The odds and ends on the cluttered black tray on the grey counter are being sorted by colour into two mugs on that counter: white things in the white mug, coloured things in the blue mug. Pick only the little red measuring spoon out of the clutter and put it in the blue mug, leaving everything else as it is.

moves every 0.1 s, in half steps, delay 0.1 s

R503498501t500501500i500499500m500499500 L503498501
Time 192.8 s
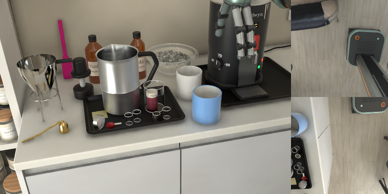C530 R547573436500600500521500402126t500425646i512574647m488574647e589552492 L570596264500600500479500598126t500575645i512426647m488426647e642522235

R497502499501498502500t500509500i500491500m500491500
R488508497500494504500t500512500i500488500m500488500
R473518494499486507500t500511500i500489500m500489500
R455528491499476509500t500508499i500490499m500490499e478520499 L502500499
R435542491500466511500t500507500i500489500m500489500e475522498
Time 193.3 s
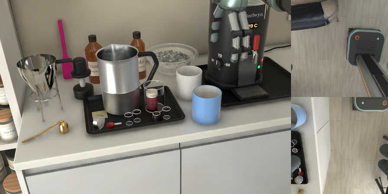C530 R541578435496600499531501405104t500439646i512560647m488560647e585555492 L570596264500600500479500598126t500575645i512426647m488426647e642522235

R421554493499454513500t500506500i500489500m500489500e467526499
R415558500498444512500t500506500i500488500m500488500e466540497
R419556509499440509500t500507500i500489500m500489500e484514498
R423554518498438505500t500508500i500489500m500489500e497486499
R430552526500438504500t500508500i500488500m500488500e503466497
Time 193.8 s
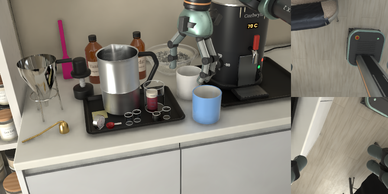C530 R519593436490599493573503432077t500449646i512543647m488543647e580559492 L570596264500600500479500598126t500575645i512426647m488426647e642522235

R438552527501440506500t500509500i500488500m500488500e501458493
R437554531501440506500t500509500i500488500m500488500e497456488
R439552535499440509500t500509500i500489500m500489500
R441552534500442511500t500511500i500494500m500494500
R442556536504442514500t500512500i500496500m500496500
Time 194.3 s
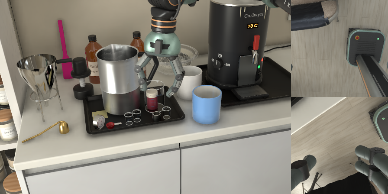C530 R501609444490599487598508482048t500462646i512527647m488527647e578548489 L570596264500600500479500598126t500575645i512426647m488426647e642522234

R444554537506444515500t500512500
R445554539509442516500t500506498i500493498m500493498
R445554539513444514500t500503500i500499500m500499500
R446554541514444513500t500502500
R445550539517444510500
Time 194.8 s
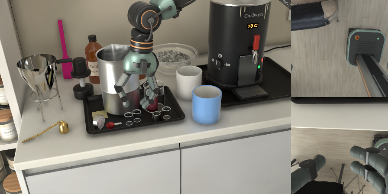C530 R486625455484598489592518535034t500473645i512523646m488523646e566537480 L570596264500600500479500598126t500575645i512426647m488426647e642522235

R449544539518448505500
R453542538517450499500i500501500m500501500
R458538538515454495500
R462532538512458493500
R469524535509464492500
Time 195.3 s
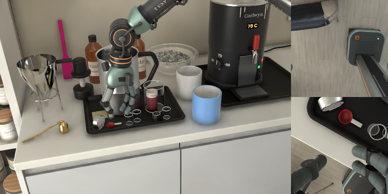C530 R473636466489599497567509574034t500474646i512525647m488525647e546535464 L570596264500600500479500598126t500575645i512426647m488426647e642522234

R476520530509472490500
R482514525506478489500
R489510520504482489500
R495504513503488492500
R499502507502492495500
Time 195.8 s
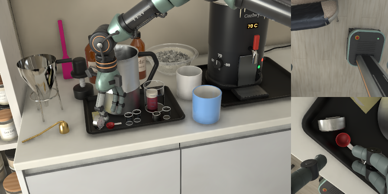C530 R468641472499600501552500586034t500474646i512525647m488525647e536543456 L570596264500600500479500598126t500575645i512426647m488426647e642522234

hold
R503498501
hold
hold
hold
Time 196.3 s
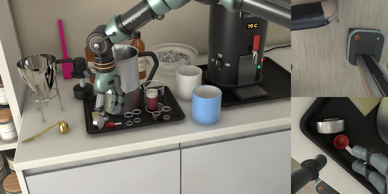C530 R468641473500600501550499587034t500474646i512525647m488525647e535544455 L570596264500600500479500598126t500575645i512426647m488426647e642522234

hold
R504496500
hold
hold
hold
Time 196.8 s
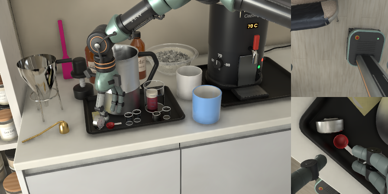C530 R468641473500600501550499587034t500474646i512525647m488525647e536543455 L570596264500600500479500598126t500575645i512426647m488426647e642522234

R501504502501500502500
R498512505503502503500
R496522511507504506500
R495528513508504509500
R496528511505504507500
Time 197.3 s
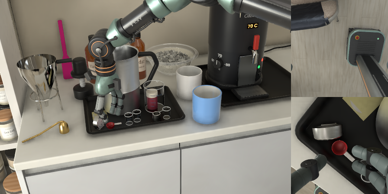C530 R466645475496600505552498585034t500474646i512525647m488525647e535545455 L570596264500600500479500598126t500575645i512426647m488426647e642522234

R498524505504502505500
R501522502
R503522501
R503518501
R502510499
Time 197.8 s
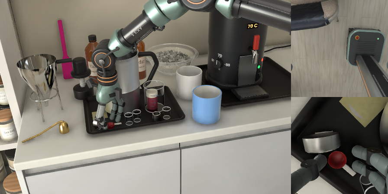C530 R466652476494600507553497585034t500474646i512525647m488525647e533549454 L570596264500600500479500598126t500575645i512426647m488426647e642522234

hold
hold
R503500501
hold
Rt500504500i500495500m500496500
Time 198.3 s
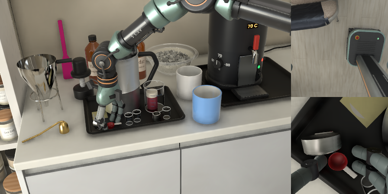C530 R466652476494600507553497585034t500474645i512525647m488525647e533549454 L570596264500600500479500598126t500575645i512426647m488426647e642522234

Rt500505500m500495500
Ri500495500m500495500
Rt500505500i500495500m500495500
Rt500505500i500495500m500495500
Rt500505500i500495500m500495500
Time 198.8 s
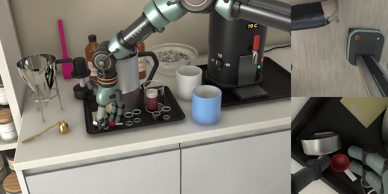C530 R466652476494600507553497585022t500480646i512518647m488520647e533549454 L570596264500600500479500598126t500575645i512426647m488426647e642522234

Rt500499500i500494500m500499500
Ri500494500
Ri500494500
Ri500494500
Ri500497500
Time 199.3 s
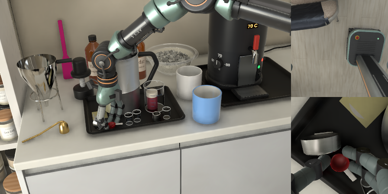C530 R466652476494600507553497585019t500479646i512511647m488519647e533549454 L570596264500600500479500598126t500575645i512426647m488426647e642522234

Rt500504499i500498499m500496499
Rt500505498i500498498
R502492499m500495499
R502482499t500504499i500498499
R503472497
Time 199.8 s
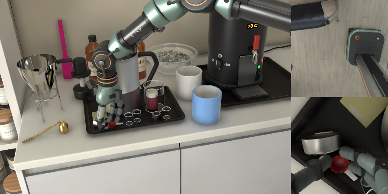C530 R466651476494600507553497585015t500481645i512508646m488519647e533548455 L570596264500600500479500598126t500575645i512426647m488426647e642522234

R504466494
R507466486m500495498
R508468483
R507476486
R504484489
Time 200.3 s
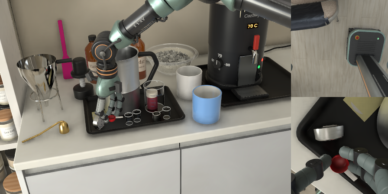C530 R467643473494600507553497585015t500481645i512508646m488518647e536542456 L570596264500600500479500598126t500575645i512426647m488426647e642522234

hold
hold
hold
R504494500 L504496498
R504486500e499492498 L504488498e499488503
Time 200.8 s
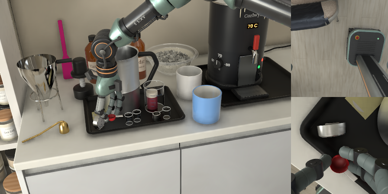C530 R467642472494600507553497585015t500481645i512508646m488518647e537541456 L570596264500600500479500598126t500575645i512426647m488426647e642522234

R502476499e497480497 L504476498e498474501
R502464499e496468495 L502464499e498462501
R502454499e499460498 L502456499e500452504
R504446498e502454499 L503448501e501442513
R504450500e500458500 L504450500e500446511
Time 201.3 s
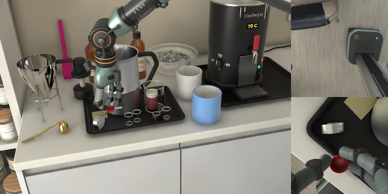C530 R467632472494600507553497585015t500481645i512508646m488518647e537532456 L570586264500600500479500598126t500575645i512426647m488426647e643511236

R503454501e499460498 L504454500e500454504
R503458501e497462497 L504458498e498458501
R502456499e497460497 L502458499e498456501
R502456499e497460497 L502458499e496456502
R502458499e497462497 L504460498e497458499
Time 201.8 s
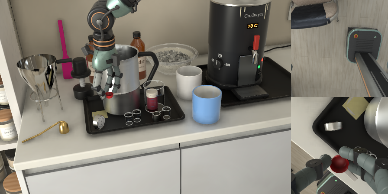C530 R467620472494600507553497585015t500481645i512508646m488518647e537520456 L570573264500600500479500598126t500575645i512426647m488426647e643499236

R504460500e497464497 L504462498e497460499
R504458500e497462499 L504460500e498458501
R502456499e497462497 L504458500e498456501
R502458499e497462497 L502460499e497458499
R504458498e497462497 L502460499e496458502
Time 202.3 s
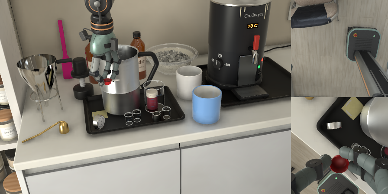C530 R467609472494600507553497585015t500481645i512508646m488518647e537509456 L570563264500600500479500598126t500575645i512426647m488426647e643489236

R504460500e497462497 L504460498e498458501
R503458501e497462497 L504458500e498456501
R503458501e497462497 L504460500e497458499
R502462499i500500501e494464496 L504464498e495464493
R504474498e493474494 L504476498e493476490
